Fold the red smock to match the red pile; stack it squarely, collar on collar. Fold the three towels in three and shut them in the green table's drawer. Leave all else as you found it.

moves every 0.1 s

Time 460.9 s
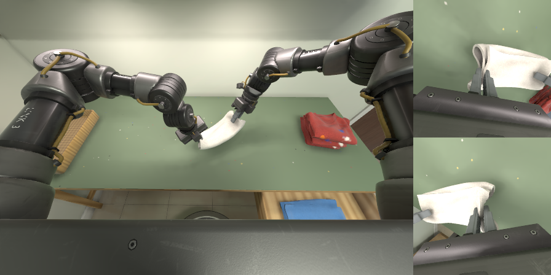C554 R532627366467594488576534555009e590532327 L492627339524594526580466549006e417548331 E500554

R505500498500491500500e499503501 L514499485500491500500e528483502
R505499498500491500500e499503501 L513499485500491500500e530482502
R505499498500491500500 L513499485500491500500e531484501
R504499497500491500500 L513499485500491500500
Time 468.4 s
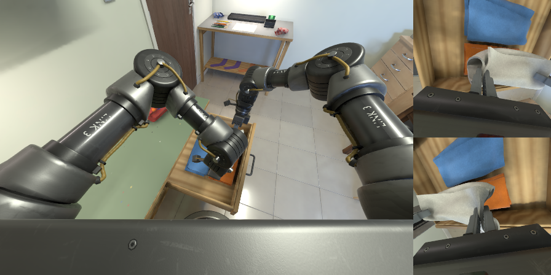C554 R534646359481594471537534587009e576546331 L514646314509594534540466585005e470547325 E500554

R500513498500496499500 L505512496500496499500
R500512499500496499500 L504512496500497499500
R499512499e495513501 L504512497500498499500
R500513499500498500500e497516500 L503513497499498500500e503518499
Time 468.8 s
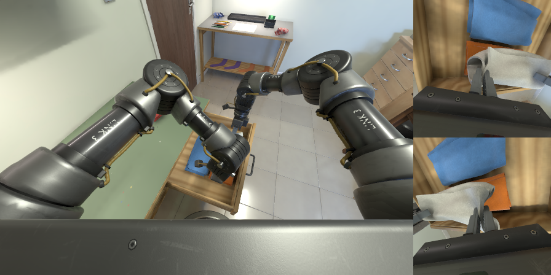C554 R534651358483594470534534588009e574550332 L516651313509594534537466586005e473552324 E500554

R500514499500498500500 L503514499499498500500
R500514500500497500500 L502514499500498499500
R499513501 L502513499500498499500
R499512500500498499500 L501512498500498499500
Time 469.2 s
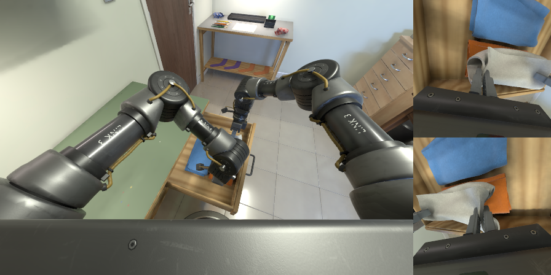C554 R534656358484594469532534588009e571555332 L516657313508594533535466587005e473558324 E500554

R500508500 L501508499
R500503500501499500500
L500500500500499500500
hold
